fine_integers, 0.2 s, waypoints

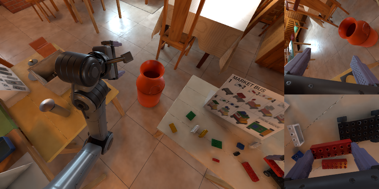R 90 -748 95, 0 0 -100, -92 -39 0, 89. L 540 74 481, 74 -27 -61, -64 -2 -77, 94. Base. Camera 222 -3 799, 44 -2 -90, -5 -100 0
8997,-74825,9535,-26118,17358,1,8870,54001,7379,48122,-16736,18552,-10798,9400,0,0,0

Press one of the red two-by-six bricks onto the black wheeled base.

5170,-78403,10237,-26167,17322,11,7871,54005,7377,48132,-16737,18546,-10796,9400,-8,-6,-3
